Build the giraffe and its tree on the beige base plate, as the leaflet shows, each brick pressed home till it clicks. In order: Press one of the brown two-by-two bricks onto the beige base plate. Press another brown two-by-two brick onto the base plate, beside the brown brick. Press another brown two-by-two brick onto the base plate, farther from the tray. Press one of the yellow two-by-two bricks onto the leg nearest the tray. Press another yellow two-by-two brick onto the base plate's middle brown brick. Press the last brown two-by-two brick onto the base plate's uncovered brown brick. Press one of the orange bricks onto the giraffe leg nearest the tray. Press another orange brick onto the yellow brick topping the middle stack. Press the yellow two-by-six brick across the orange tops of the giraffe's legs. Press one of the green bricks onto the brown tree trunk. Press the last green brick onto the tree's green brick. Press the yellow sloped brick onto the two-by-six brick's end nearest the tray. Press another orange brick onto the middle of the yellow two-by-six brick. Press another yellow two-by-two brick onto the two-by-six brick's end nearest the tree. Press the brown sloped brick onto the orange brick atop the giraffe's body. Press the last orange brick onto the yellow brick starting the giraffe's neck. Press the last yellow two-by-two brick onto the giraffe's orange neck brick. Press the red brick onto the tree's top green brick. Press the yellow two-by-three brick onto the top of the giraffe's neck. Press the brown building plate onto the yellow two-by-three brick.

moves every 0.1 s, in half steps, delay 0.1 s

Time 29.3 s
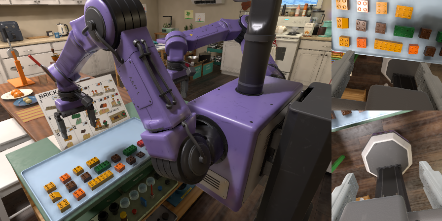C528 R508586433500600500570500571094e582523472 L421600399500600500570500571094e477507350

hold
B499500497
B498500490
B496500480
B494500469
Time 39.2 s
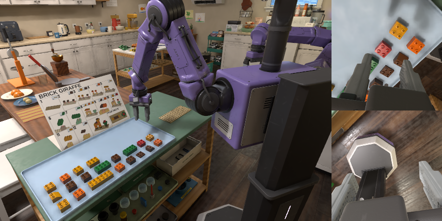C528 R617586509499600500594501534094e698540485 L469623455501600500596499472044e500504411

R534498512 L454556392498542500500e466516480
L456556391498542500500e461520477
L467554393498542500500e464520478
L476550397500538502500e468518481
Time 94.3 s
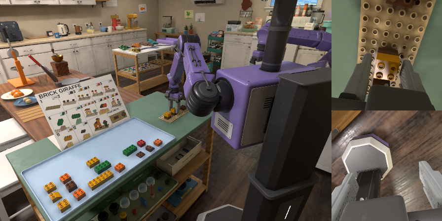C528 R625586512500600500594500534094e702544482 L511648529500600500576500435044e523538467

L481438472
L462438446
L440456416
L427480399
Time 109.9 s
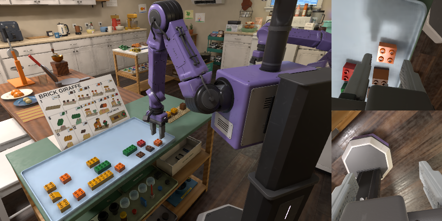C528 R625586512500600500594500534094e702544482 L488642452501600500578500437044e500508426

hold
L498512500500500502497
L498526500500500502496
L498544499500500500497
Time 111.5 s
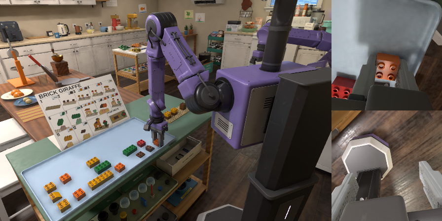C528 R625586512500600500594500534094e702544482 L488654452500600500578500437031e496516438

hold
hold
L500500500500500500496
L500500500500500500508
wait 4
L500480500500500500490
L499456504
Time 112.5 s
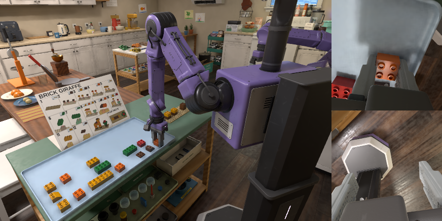C528 R625586512500600500594500534094e702544482 L488654452500600500578500437031e496516438

L500432525
L501422553
L508436589
L514460614500502500500
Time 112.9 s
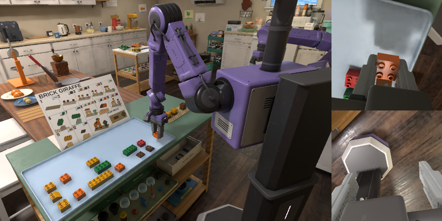C528 R625586512500600500594500534094e702544482 L488642457500600500578500437030e499510430

L527480629
L536486633
L538486633
L534486634502502500500
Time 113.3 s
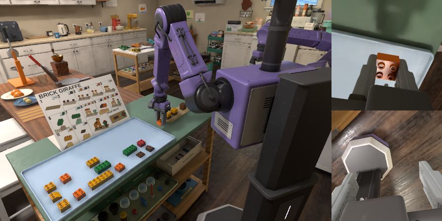C528 R625586512500600500594500534094e702544482 L492638478499600499577500437030e504511436

L528486635
L526488636e520540563
L525488630e522544561
L524492618502502500500e521546557
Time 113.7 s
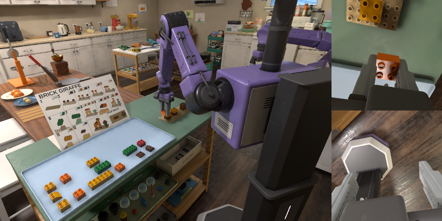C528 R625586512500600500594500534094e702544482 L497636501499600499577500436030e507516446

L516502589
L510514557
L503516526
L501510510
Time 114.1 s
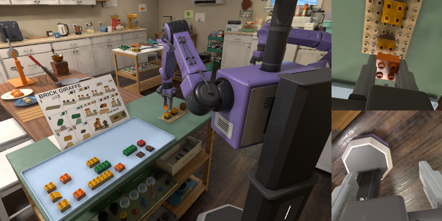C528 R625586512500600500594500534094e702544482 L500636516500600500576500435030e510524455

L500502502500500500500
hold
hold
hold
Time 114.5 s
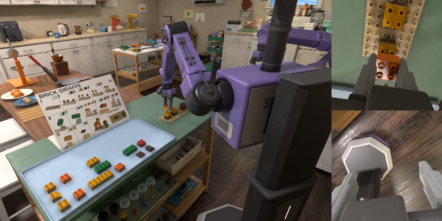C528 R625586512500600500594500534094e702544482 L500637517500600500576500435030e510525456

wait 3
L500510500
L500520500
L498526500
L498524500
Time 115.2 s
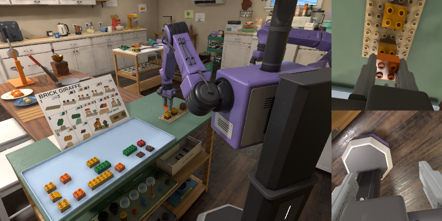C528 R625586512500600500594500534094e702544482 L500639517500600500576500435030e510526457

L498518500
L500512500
L500508500
L500508500
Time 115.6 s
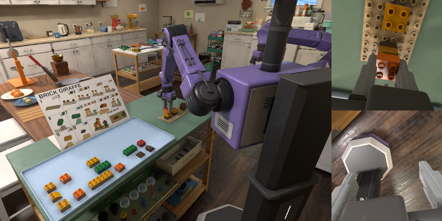C528 R625586512500600500594500534094e702544482 L500642517500600500576500435030e510528458

L500510500
L500514500
L500520500
L500524500498500499500
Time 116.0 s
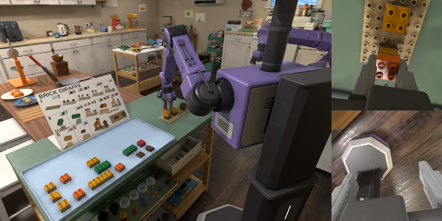C528 R625586512500600500594500534094e702544482 L500643517500600500576500435030e510529459

hold
hold
hold
hold
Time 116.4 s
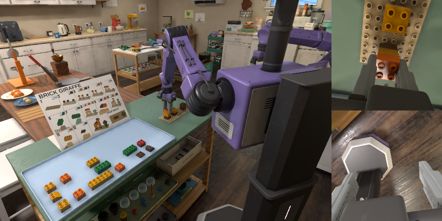C528 R625586512500600501594500534094e702544482 L500643517500600500576500435030e509529459

L500510500500500500500
L500502500500500500514
L500500500
hold
hold
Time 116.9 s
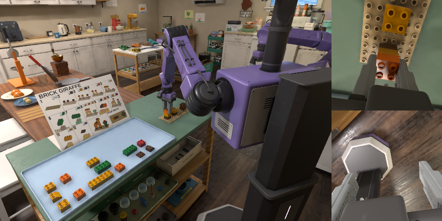C528 R625586512500600500594500534094e702545482 L500643517500600500576500435030e510529459

hold
hold
hold
hold
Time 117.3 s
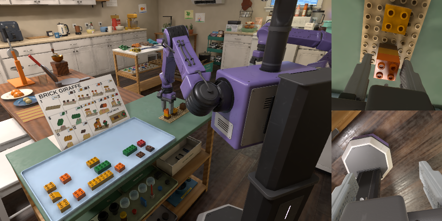C528 R625586512500600500594500534094e702544482 L500643517500600500576500435044e510529459

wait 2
L500480498
L496458493
L486440469
L472442437
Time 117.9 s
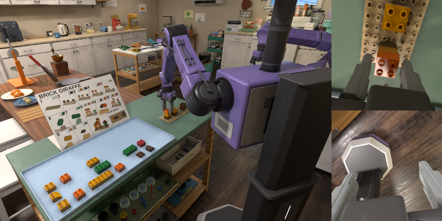C528 R625586512500600500594500534094e702544482 L500641517500600500576500435044e510527457

L455464404
L444488386500498500500
L440506377
L439512375
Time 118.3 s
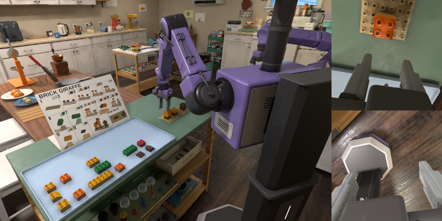C528 R625586512500600500594500534094e702544482 L494633503500600500576501435044e506518447

L441512373498498499500
L441512373498496500500
L441510373
L441512373
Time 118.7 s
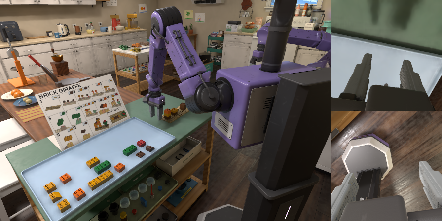C528 R625586512500600500594500534094e702545482 L483635482500600500577500436044e499513435

L439512373498498500500
L439512373
L437512374498498500500
L437512374498496500500
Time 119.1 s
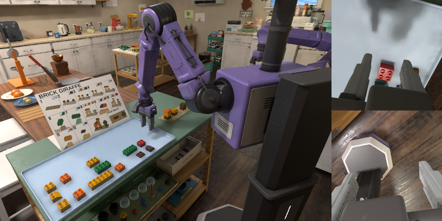C528 R625586512500600500594500534094e702545482 L473637460500600500578500438044e494510423

L437512374
L437512374e479502433
L437510374498498500500e486502446
L439510373e489504457
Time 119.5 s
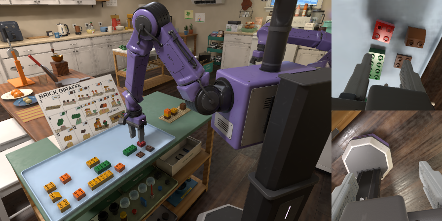C528 R625586512500600500594500534094e702545482 L463639439500600500579500439044e489510409

L439510375e492504469
L445510382499498502500e491506480
L454508400499498502500e491506490
L465504426e493506496
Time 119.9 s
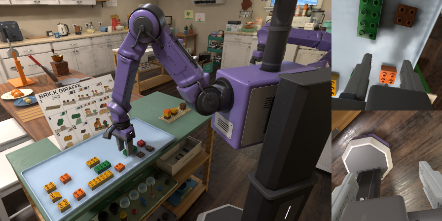C528 R625586512500600500594500534094e702544482 L453641418501600501580500440044e487511402

L479502458e496504501
hold
hold
hold
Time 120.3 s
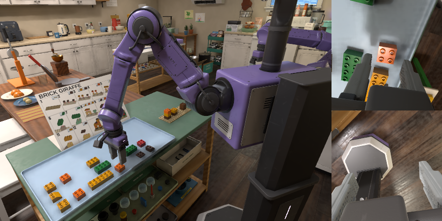C528 R625586512500600500594500534094e702544482 L449642409500600500580500440044e486512401

hold
L498512500500500500497
L500526500500500500496e479516516
L500544500500500500497e466528519
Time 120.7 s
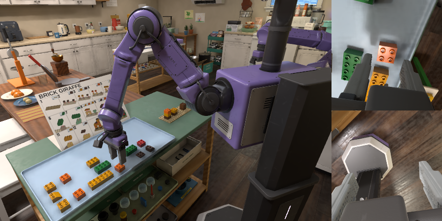C528 R625586512500600500594500534094e702544482 L448642408500600500580500440041e485512401

L500552500
L500552500
L500540498
L500524500
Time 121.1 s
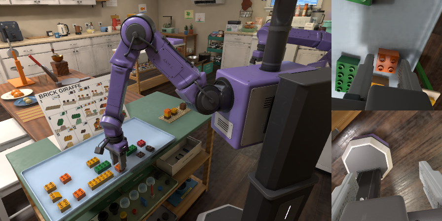C528 R625586512500600500594500534094e702544482 L448650409500600500580500440038e479518404

hold
hold
L500500500500500500497
L500500498500500500496
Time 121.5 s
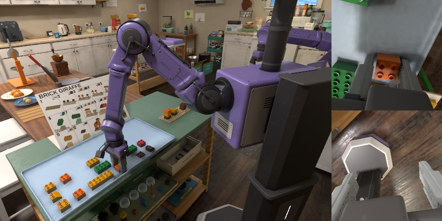C528 R625586512500600500594500534094e702544482 L448654409500600500580500440038e477520404

L500500498500500500497
hold
L502500500500500500497
hold
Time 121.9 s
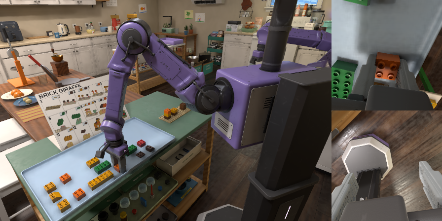C528 R625586512500600500594500534094e702544482 L448654408500600500580500440032e477520404

hold
hold
L500478500500500500490
L501458506500500500490
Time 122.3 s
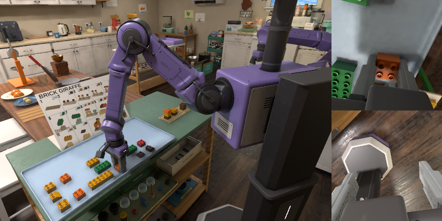C528 R625586512500600500594500534094e702544482 L448654408500600500580500440031e477520404

L508432525500500500490
L521424550e566448533
L536438584e567456559
L548462608e557470576
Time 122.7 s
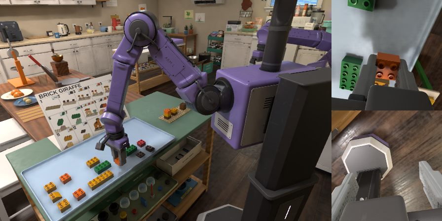C528 R625586512500600500594500534094e702544482 L450644412500600500580500440030e484513405

L556482622500502498500e547484579
L560488623e545490573
L562490623502504500500e548492568
L566490622
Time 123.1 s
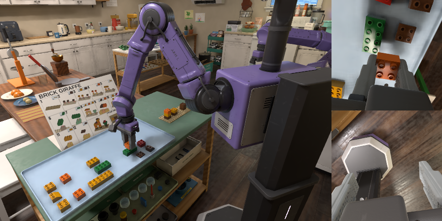C528 R625586512500600500594500534094e702544482 L458639431500600499580500440030e494509419

L568490621
L568490621501502498500
L568490623501502498500
L568490623
